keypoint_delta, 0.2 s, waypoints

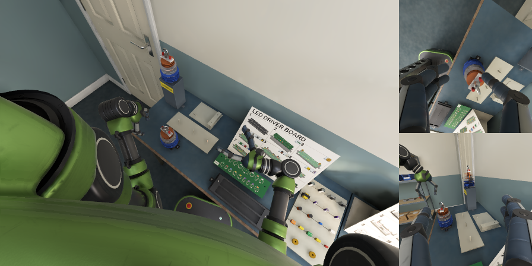R 140 628 296, -62 0 78, 78 0 62, 126, tips 0 -75 146, 12 74 147, -12 74 147. L -266 686 396, 1 100 0, 28 0 96, 60, tips 0 39 145, 12 -38 147, -12 -38 147. Camera 925, 0 89 46, 100 0 0

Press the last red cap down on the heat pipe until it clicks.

R500501500500498500500498500t500500500i500500500m500500500 L474497497499500505496499496t500500501i500499500m500500500
